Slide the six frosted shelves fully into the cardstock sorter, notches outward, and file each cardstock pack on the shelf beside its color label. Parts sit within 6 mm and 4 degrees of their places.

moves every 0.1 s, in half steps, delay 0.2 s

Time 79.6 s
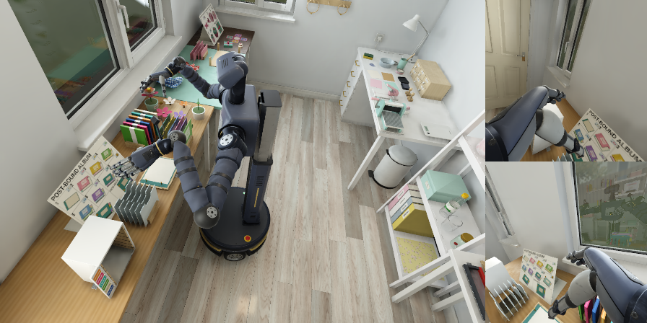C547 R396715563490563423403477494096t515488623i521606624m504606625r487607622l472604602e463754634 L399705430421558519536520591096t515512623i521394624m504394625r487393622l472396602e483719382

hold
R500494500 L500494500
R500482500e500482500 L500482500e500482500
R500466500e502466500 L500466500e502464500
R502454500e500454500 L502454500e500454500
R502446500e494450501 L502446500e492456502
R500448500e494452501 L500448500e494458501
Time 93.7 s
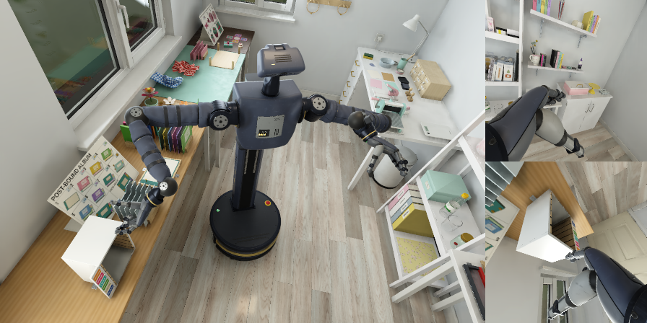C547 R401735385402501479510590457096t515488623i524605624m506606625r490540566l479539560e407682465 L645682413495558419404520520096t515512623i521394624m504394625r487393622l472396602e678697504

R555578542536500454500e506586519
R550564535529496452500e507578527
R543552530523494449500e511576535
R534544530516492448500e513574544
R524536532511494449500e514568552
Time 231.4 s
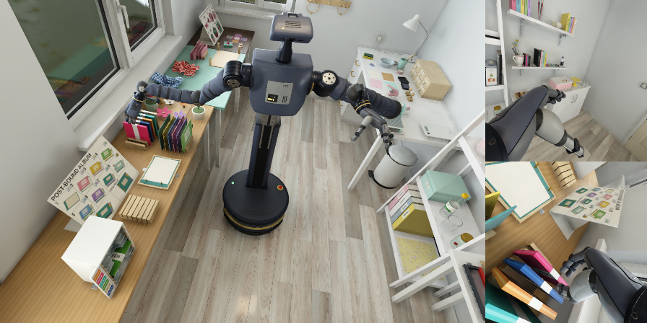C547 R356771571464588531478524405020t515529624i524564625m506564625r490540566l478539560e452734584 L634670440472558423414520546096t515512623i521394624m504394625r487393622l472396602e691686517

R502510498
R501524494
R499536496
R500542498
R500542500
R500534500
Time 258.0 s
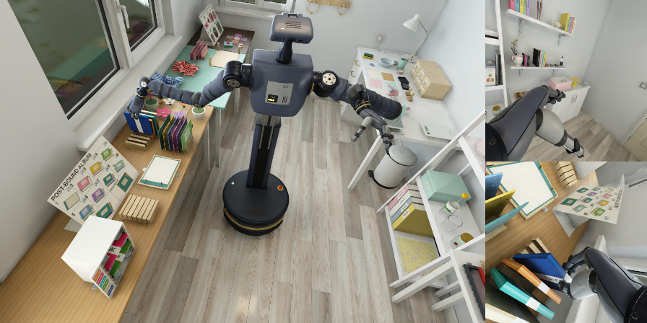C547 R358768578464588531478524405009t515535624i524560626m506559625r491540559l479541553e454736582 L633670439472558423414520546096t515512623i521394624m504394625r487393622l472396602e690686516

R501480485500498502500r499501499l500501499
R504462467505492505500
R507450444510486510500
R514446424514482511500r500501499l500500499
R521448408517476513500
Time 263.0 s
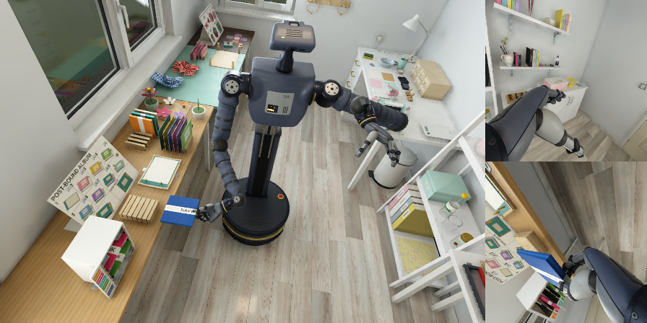C547 R462792426409474467472596501010t515534624i523560625m506558625r490543556l478542551e487753505 L631670415472558423414520547096t515512623i521394624m504394625r487393622l472396602e688686491

B569500496
B568500497
B565500497
B560500497
B554500497
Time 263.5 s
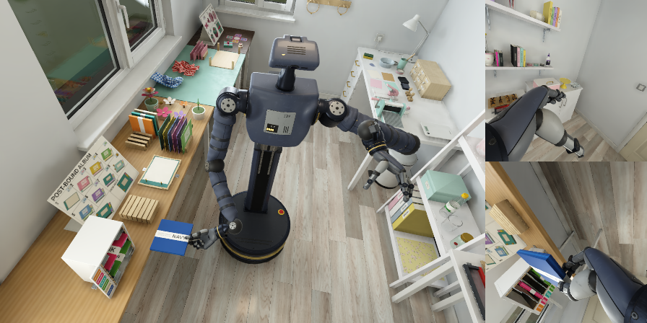C547 R458793391409474468472596502010t515534624i523560625m506558625r490543556l478542551e483753470 L627671377471558424415520548096t515512623i521394624m504394625r487393622l472396602e685686454

Rt498519493 B548500498
B540500498
B530500498
B519500499
R501496506 B509500500
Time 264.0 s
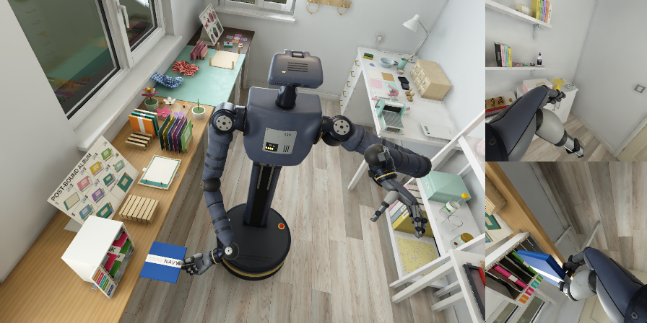C547 R454793362408474469472596502010t515534624i523560625m506558625r490543556l478542551e480753440 L623671347470558424415520549096t515512623i521394624m504394625r487393622l472396602e682686422

hold
hold
hold
hold
hold
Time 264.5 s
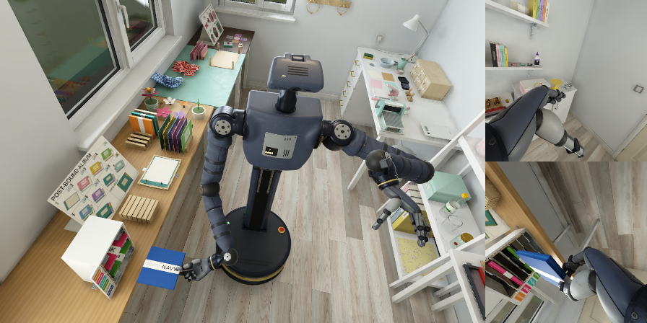C547 R453792359408474469472596502010t514534624i523560625m506558625r490543556l478542551e480753438 L623670344470558424415520549096t515512623i521394624m504394625r487393622l472396602e682686419

hold
hold
R483510505
R465524507
R453532509500502500500
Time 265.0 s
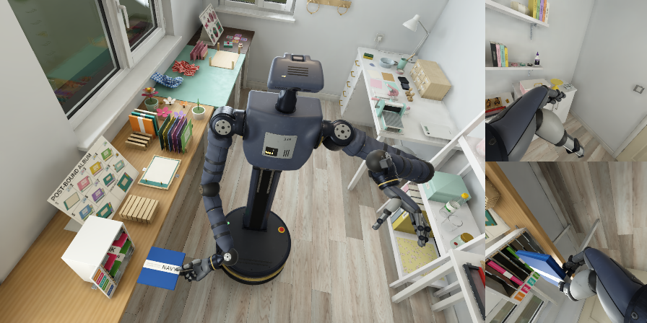C547 R454793359408474469472596502010t514534624i523560625m506558625r490543556l478542551e480753438 L623670344470558424415520549096t515512623i521394624m504394625r487393622l472396602e682686419

R449534510
R447534510500502498500
R449534510
R451534509t500518493
R451532509500502500500
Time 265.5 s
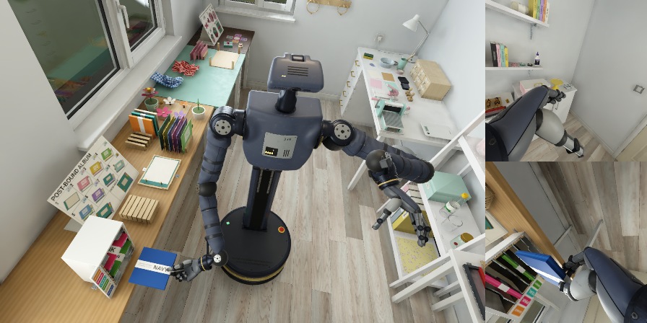C547 R442801361408475471473596502010t514534624i523560625m506559625r490543556l478542551e476752438 L623671344470558424415520549096t515512623i521394624m504394625r487393622l472396602e682686420

R461522508
R475512507
R485504505
R491500504
hold
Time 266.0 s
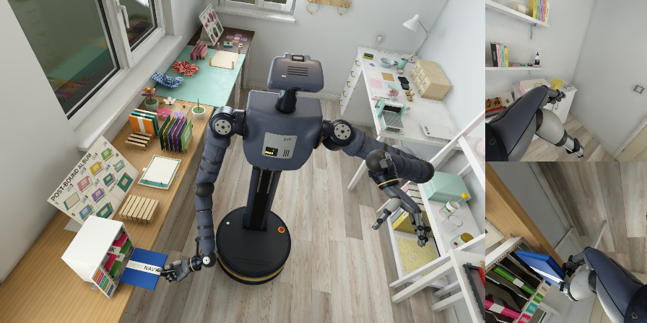C547 R430808364407475472474596502010t514534624i523560625m506558625r490543556l478542551e473751437 L623670344470558424415520549096t515512623i521394624m504394625r487393622l472396602e682686420

hold
hold
R496498501
R493498503498500500500
R491498504
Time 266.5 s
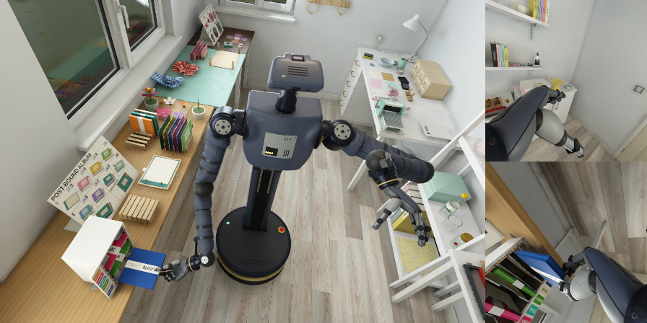C547 R429808364407476472474597502010t514534624i523560625m506558625r490543556l478542551e473751437 L623671344470558424415520549096t515512623i521394624m504394625r487393622l472396602e682686420

R489500504500498502500t501519494
R489500504500498502500
R489498504
R490498502
R488498502
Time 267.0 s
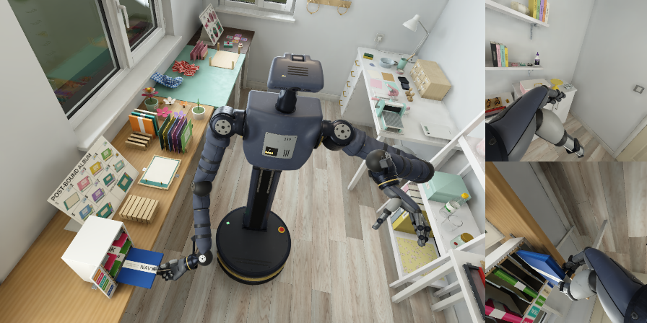C547 R426808365407475471474597501010t515534625i523560625m506558625r490543556l478542551e471751438 L623670344470558424415520549096t515512623i521394624m504394625r487393622l472396602e682686420

R488498502
R488498502
hold
hold
hold
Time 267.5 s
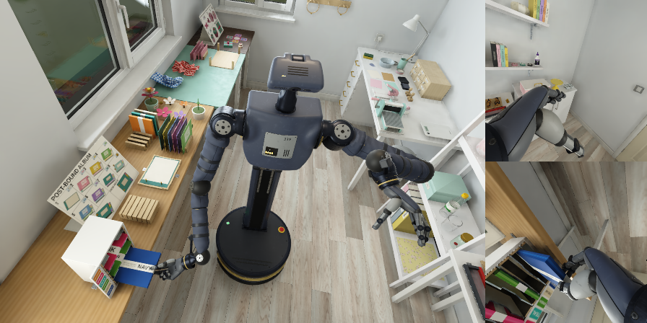C547 R424808365407475471474597501010t515534625i523560625m506559625r490543556l478542551e470751439 L623670344470558424415520549096t515512623i521394624m504394625r487393622l472396602e682686420

R492500502500502498500
R482500503499504494500
R476498505497504486500
R479498506496500478500
R479496506495500474500
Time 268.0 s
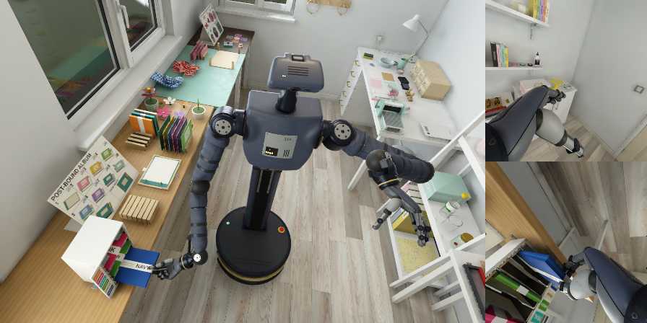C547 R421809366406479473478597501010t515534625i523560625m506558625r490543556l478542551e469750439 L623671344470558424415520549096t515512623i521394624m504394625r487393622l472396602e682686420

R478496504495500473500
R478494502495500473500
R478496504495500474500
R478498504495500474500
R476496505495500473500t503516494m499489495
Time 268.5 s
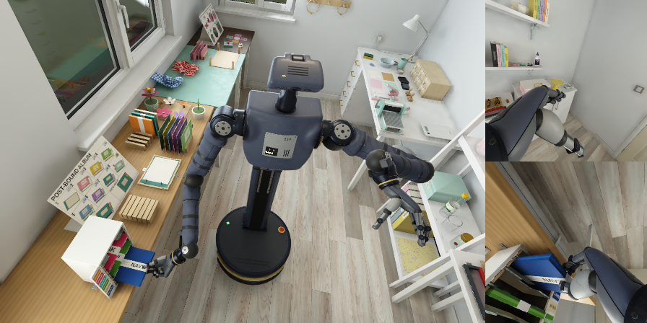C547 R415809367404501474502600496009t513536624i523560625m507560626r490543556l478542551e461749447 L623670344470558424415520549096t515512623i521394624m504394625r487393622l472396602e682686420

R473496505495500473500
R469498506495500476500
R461500508497500484500t505514495m499487494
R457502508
R465504507
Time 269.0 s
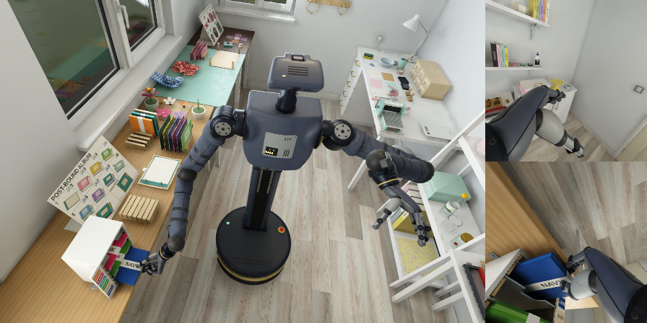C547 R407809368406522473525596491008t512537623i523560625m507562627r490543556l478542551e452746453 L623670344470558424415520549096t515512623i521394624m504394625r487393622l472396602e682686420

R476504505t507515495
R488502502502500498500
hold
hold
hold
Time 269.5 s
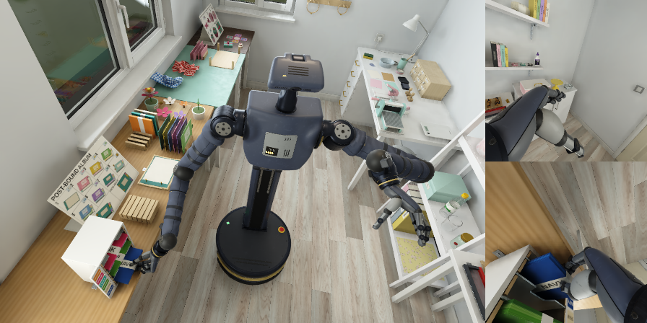C547 R402809369406523473526596492009t512536623i523559625m507561626r490543556l478542551e449744453 L623671344470558424415520549096t515512623i521394624m504394625r487393622l472396602e682686420

R500500500500500500500
Rt508516495m499487493
R500500500500500500500
hold
Rt508515495
Rt504507498i499496499m499494497
Rt499500500i500501500m500501500
Rt500498500i500502500m500502500
Rt500497500i500503500m500503500
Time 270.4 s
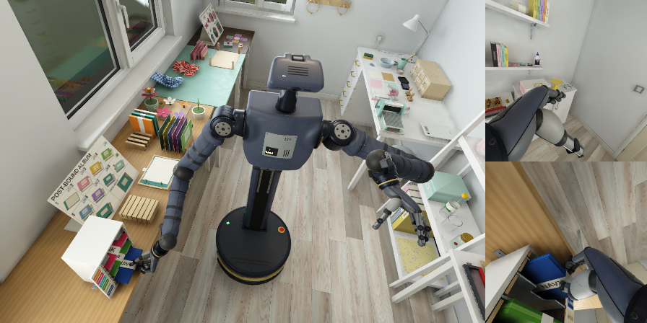C547 R402809369406522473525596492010t513536624i523560626m507562627r490543556l478542551e449744453 L623670344470558424415520549096t515512623i521394624m504394625r487393622l472396602e682686419

Rt500497500i500503500m500503500
Rt500497500
Rt501498500r500499501l500499501
Rt502498500i500501500m500500499r500497503
R510500498500500498500m499499499r500498506l501498505
R527502495t502498501r500499506l501499504
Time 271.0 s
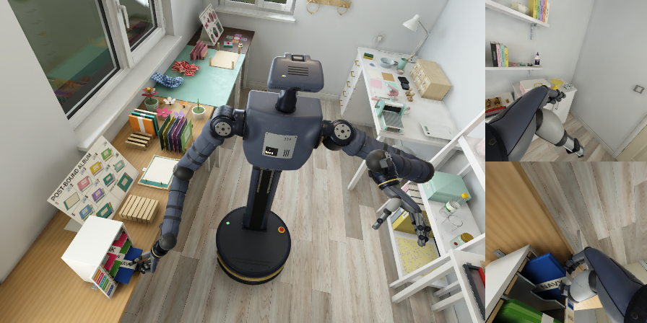C547 R402809369406522473526596492018t513531624i524563626m507566627r490542557l478541551e449744453 L623670344470558424415520549096t515512623i521394624m504394625r487393622l472396602e682686419

R537500493500500502500r500500503l501499506
R531496492503500507500r500500502
R519488490505500513500r500500502l500499504
R508484490508500519500l500500502
R498484492508502521500r500500502
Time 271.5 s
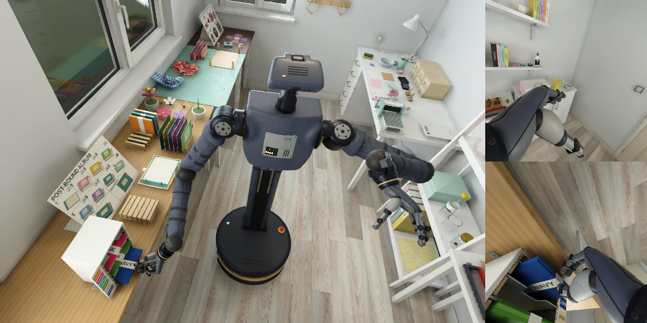C547 R408808368406520473523597493020t515529625i524564626m506565626r490540563l479539558e452746452 L623670344470558424415520549096t515512623i521394624m504394625r487393622l472396602e682686420

R489486494507502517500r500500502
R478492500504500509500
R468498504
R461500508
R461500508
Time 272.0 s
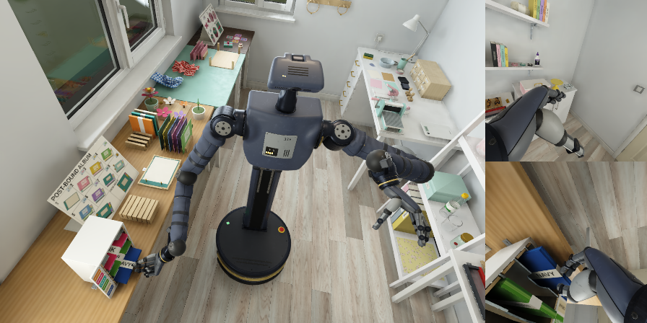C547 R406805366404509474509600498021t515529625i524564626m506565626r490540566l479539560e454746448 L623671344470558424415520549096t515512623i521394624m504394625r487393622l472396602e682686420

R469500506
R476500505
R486500503
hold
Ri501501500
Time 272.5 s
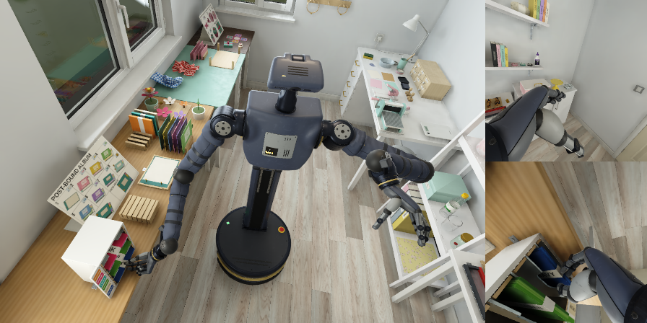C547 R398805368404509474510600498020t515529625i523563625m506565626r490540566l479539560e450744448 L623671344470558424415520549096t515512623i521394624m504394625r487393622l472396602e682686420

hold
hold
R506498499
R528498497
R557494491
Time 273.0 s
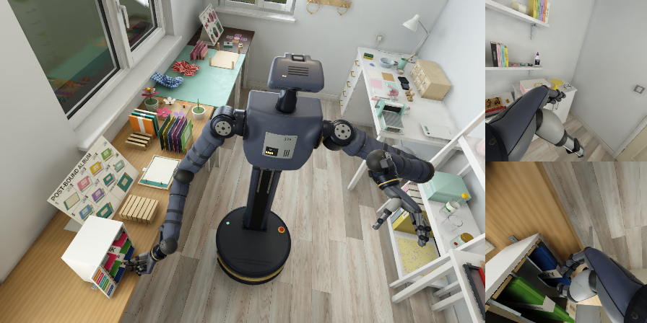C547 R398805368404509474510599498020t515529625i524564625m506565626r490540566l479539560e450744448 L623671344470558424415520549096t515512623i521394624m504394625r487393622l472396602e682686420

R575486488
R581472484
R581460484
R567458487
R549466491
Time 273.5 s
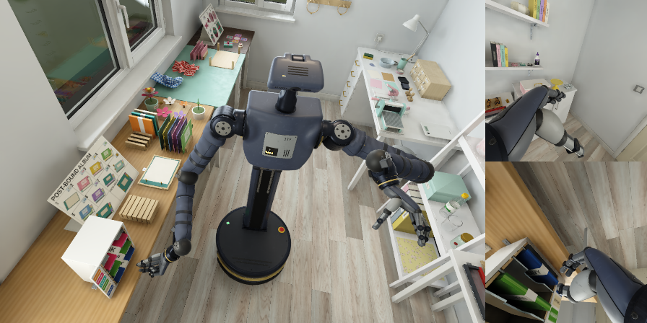C547 R415800365404509474510600498021t515529625i524564625m506565626r490540566l479539560e455747448 L623671344470558424415520549096t515512623i521394624m504394625r487393622l472396602e682686419

R529480494
hold
R502498500
hold
hold
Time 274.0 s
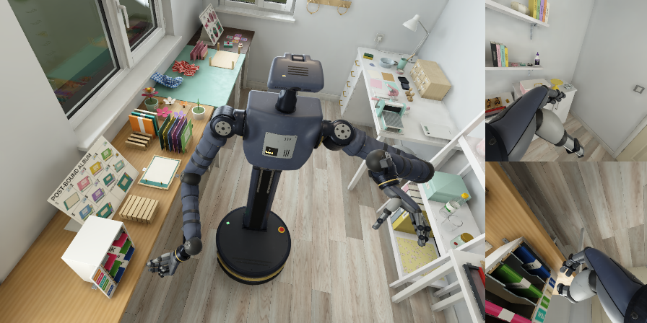C547 R424794363404509474510600498021t515529625i524564625m506565626r490540566l479539560e458748448 L623670344470558424415520549096t515512623i521394624m504394625r487393622l472396602e682686419

B497500500
B490500500
B479500501
B468500502
B459500502
B451500502
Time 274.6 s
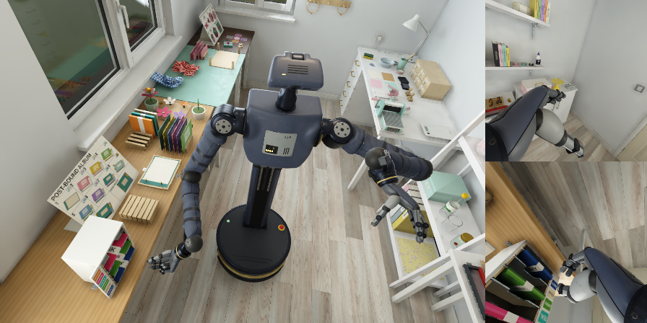C547 R425795368404509474509600499021t515529625i524564625m506565626r490540566l479539560e458748452 L623671349470558424415520549096t515512623i521394624m504394625r487393622l472396602e682686424

B444500503
B438500503
B434500503
B432500503
B432500504
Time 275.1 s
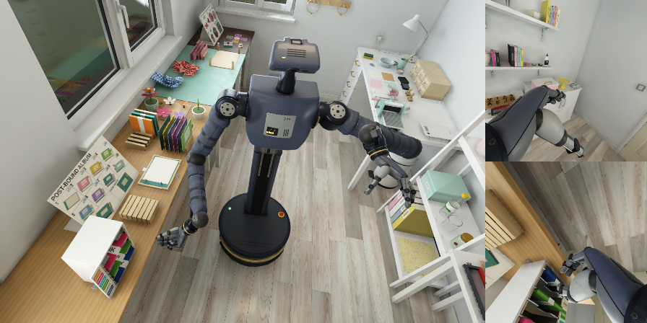C547 R429794400404509473509600498021t515529625i524564625m506565626r490540566l479539560e461748485 L627671383471558424415520548096t515512623i521394624m504394625r487393622l472396602e686686459

B433500504
B436500503
R500502498 B440500502
B447500502
B454500502
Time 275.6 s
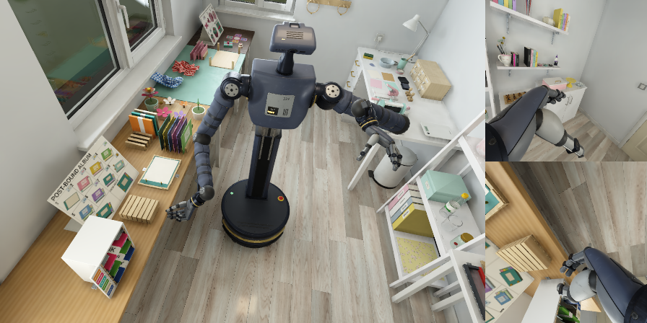C547 R432794431404509472509600498021t515529625i524564625m506565626r490540566l479539560e464748513 L631670416471558423414520547096t515512623i521394624m504394625r487393622l472396602e688686489

B463500502
B473500502
B484500501
hold
hold
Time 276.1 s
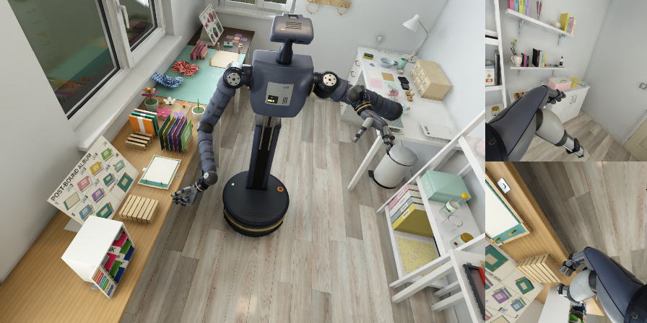C547 R435794452405509472509600498021t515529625i524564625m506565626r490540566l479539560e466748537 L634670439472557423414520546096t515512623i521394624m504394625r487393622l472396602e691686515

hold
hold
hold
hold
hold
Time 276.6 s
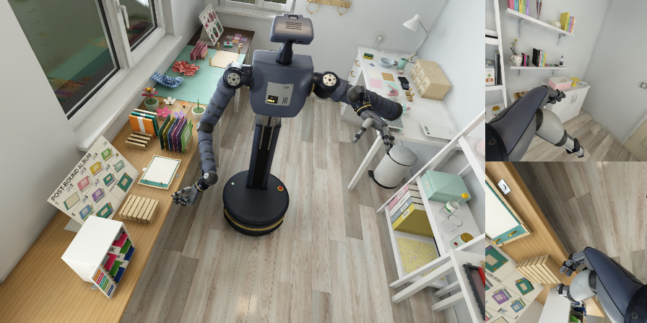C547 R434794451404509472510600498021t515529625i524564625m506565626r490540566l479539560e466748537 L634671438472558423414520546096t515512623i521394624m504394625r487393622l472396602e691686515

hold
R492488512498506498500
R483474526493512495500
R472460544490518492500
R462454558488524490500
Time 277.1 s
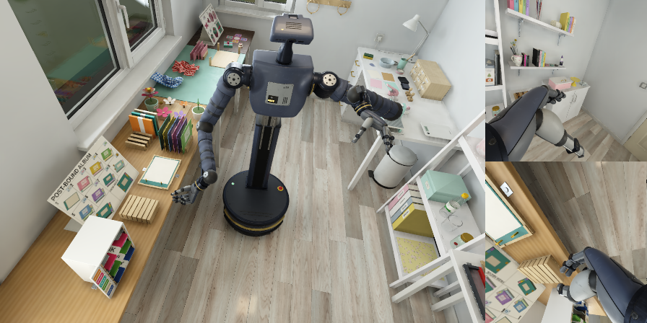C547 R433793453404509475510599497021t515529625i524564625m506565626r490540566l479539560e465748537 L634671437472558423414520547096t515512623i521394624m504394625r487393622l472396602e691686515

R454448568486528489500
R451446573483530487500
R449446575483532485500
R450448577483532485500
R448450579483530487500e487486560
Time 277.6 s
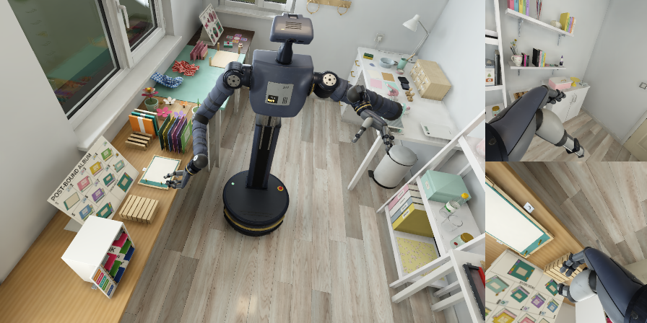C547 R422780471402518496519596480021t515529625i524564625m506565626r490540566l479539560e458745550 L634670438472558423414520547096t515512623i521394624m504394625r487393622l472396602e691686515

R448452581483530487500e493488560
R447454584483530485500
R447458584481530485500
R447462586481530485500
R446466588481528485500
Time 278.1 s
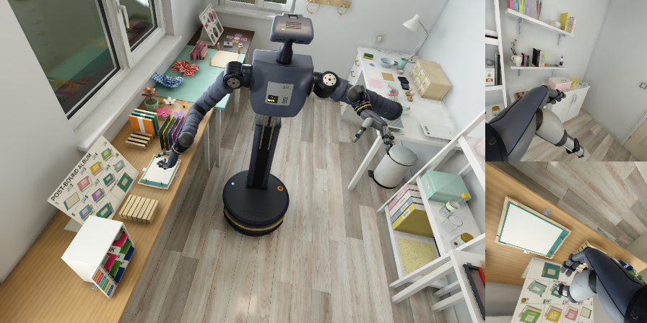C547 R408767493408534518524588459021t515529625i524564625m506565626r490540566l479539560e454741566 L634671438472558423414520547096t515512623i521394624m504394625r487393622l472396602e691686515

R446472588481528487500e522498549
R446476590479528488500e526502542
R446480592479528486500e526502538
R445482594479528486500
R447488594479528488500
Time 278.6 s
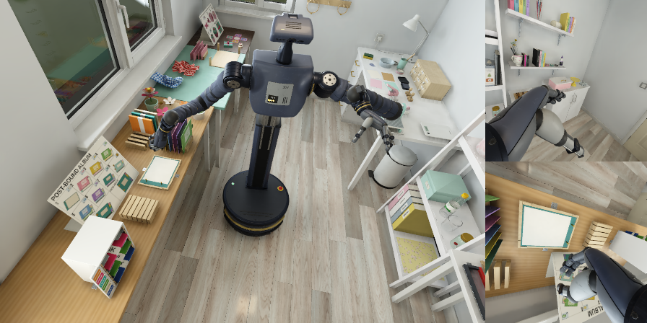C547 R395760518420551532522574437021t515529625i524564625m506565626r490540566l479539560e458740581 L634671438472558423414520547096t515512623i521394624m504394625r487393622l472396602e691686515

R447494594478526490500
R447500596478526490500
R449502595477528488500
R451506595477528488500e505500505
R449510595478528490500
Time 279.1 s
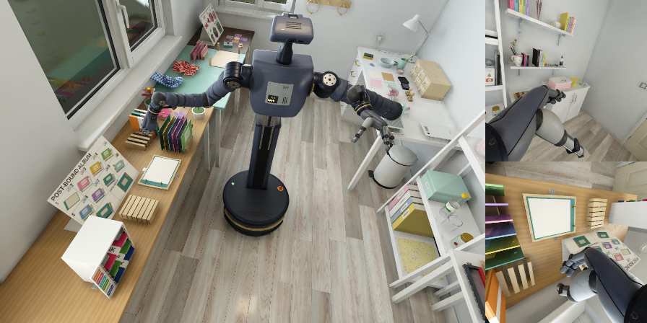C547 R381759544436567538511557418021t515529625i524564625m506565626r490540566l479539560e463739588 L634670438472558423414520547096t515512623i521394624m504394625r487393622l472396602e691686515

R449514595478528492500
R451518595478528492500
R453522595478526492500
R456526590478526492500
R462524577482524493500
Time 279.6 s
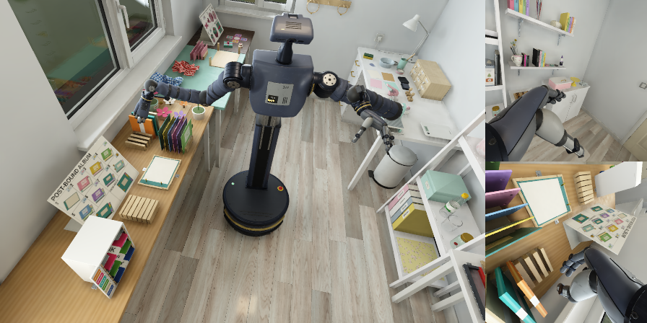C547 R368763569453581536493537407021t515529625i524564625m506565626r490540566l479539560e462738590 L634670438472558423414520547096t515512623i521394624m504394625r487393622l472396602e691686515

R471524561487518494500
R481518540491512498500
R491516526496508499500
R494510513498504500500
R497508507500502500500
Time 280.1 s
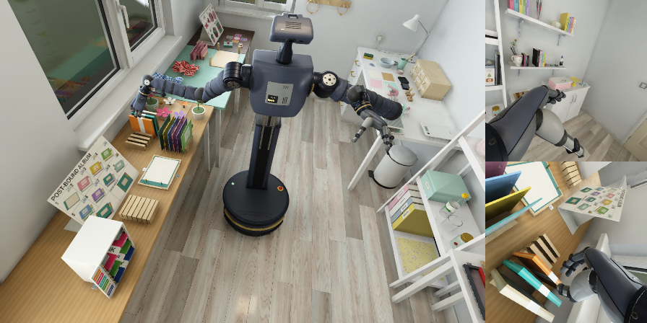C547 R361770586464588531478525406021t515529625i524564625m506565626r490540566l479539560e457733591 L634670438472558423414520547096t515512623i521394624m504394625r487393622l472396602e691686515

hold
hold
hold
R500514498
R501528496e501510485
R501538496
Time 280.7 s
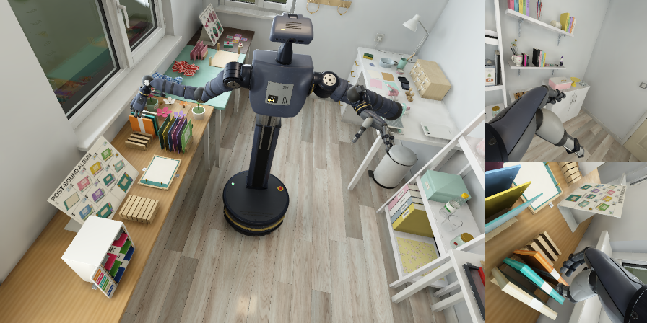C547 R360771587464588532477525406021t515529625i524564625m506565626r490540566l479539560e457733591 L634670438472558423414520547096t515512623i521394624m504394625r487393622l472396602e691686515

R500538498
R500536500
R500528502
R500516500
hold
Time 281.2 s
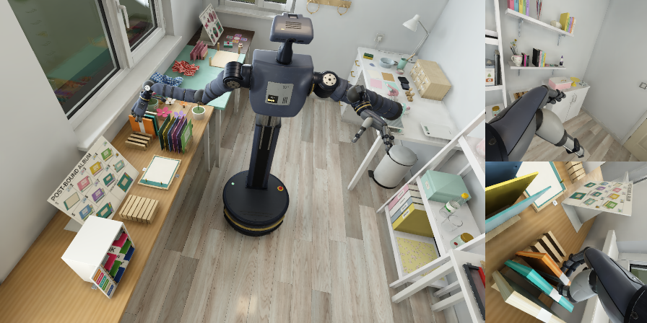C547 R360780587464588532477525406021t515529625i524564625m506565626r490540566l479539560e457735588 L633670438472558423414520547096t515512623i521394624m504394625r487393622l472396602e691686515

hold
hold
Rt500506500i500495500m500494500
hold
Rt500506500i499495500m500494500
Rt500501500i499500500m500494500
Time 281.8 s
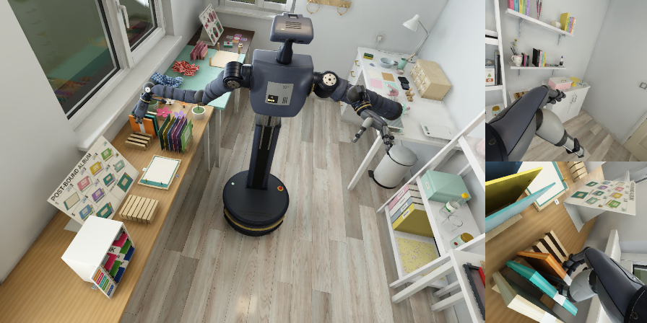C547 R360782587464588532477525406019t515530625i524564625m506564626r490540566l479539560e457735587 L634670438472558423414520547096t515512623i521394624m504394625r487393622l472396602e691686515

Rt500505498i499497499m500497498
Rt501513496i499494498m500495497r500500498l500500498
Rt502520493i499491497m499493495r500500497
Rt502520493i499491497m499491496l501500497
R502492502r500500497
R500476502r500500497l501501498
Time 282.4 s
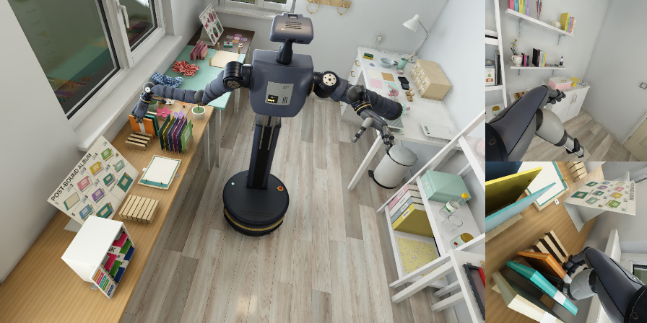C547 R360782587464588532477525406011t515534624i524560625m506559625r490540564l478539558e457735587 L634670438472558423414520547096t515512623i521394624m504394625r487393622l472396602e691686515

R500458500i498490497l501500498
R500444500r500500497l500500498
R502444500
R500454500r500500497l500500498
R500472500
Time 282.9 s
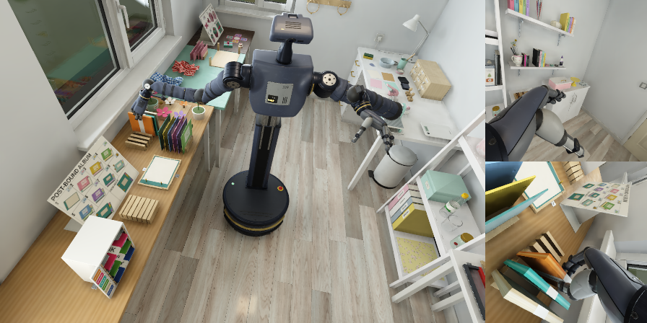C547 R360775587464588531477524406010t515535624i524560625m506559625r491540560l479540555e457734589 L633670438472558423414520546096t515512623i521394624m504394625r487393622l472396602e691686515

Rr499501498l500501498
hold
R500498500
Rr500501499l500501499
hold
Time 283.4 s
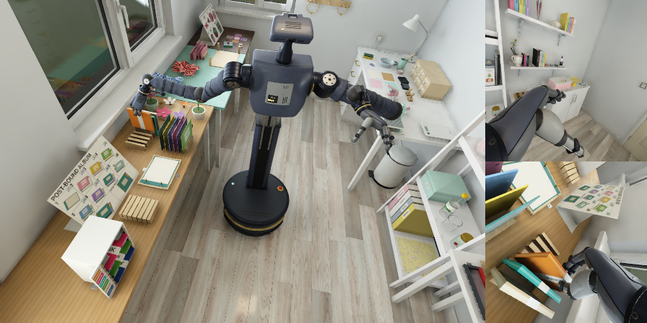C547 R360769587464588532477525406010t515535624i524560626m506559626r490541557l479541552e456732591 L633670438472558423414520547096t515512623i521394624m504394625r487393622l472396602e691686515

R502496498500498500500
R504484489503494504500t501517494r500502499
R506468480506490509500
R510460468511484512500
R514458457515478515500
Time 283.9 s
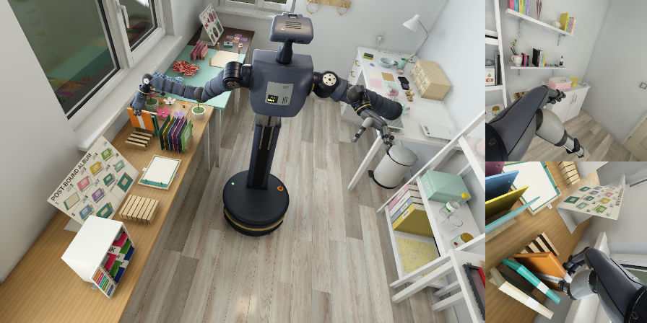C547 R360767586463587531479525405010t515535624i524560626m506559626r490542556l478542551e457732591 L633670438472558423414520547096t515512623i521394624m504394625r487393622l472396602e691686515

R519464450518474517500e518516501
R521470449519474517500
R522474447519474517500
R524476446519472517500
R526482446519472517500
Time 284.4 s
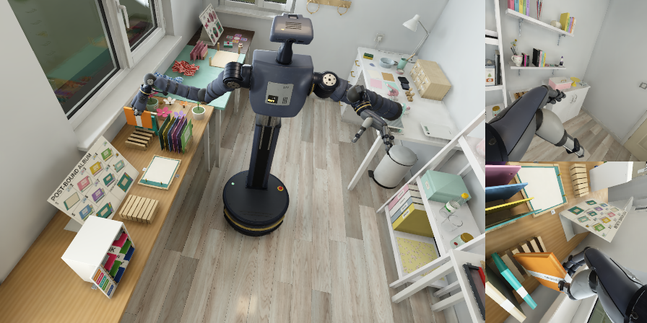C547 R363757574444576534494536407010t515535624i524560626m506559626r490543556l478542551e461736592 L634671438472558423414520546096t515512623i521394624m504394625r487393622l472396602e690686514

R531486447519474517500
R532488445521474516500
R534492445521474516500
R536496442521474516500e517506503
R538498442523474514500e517506503
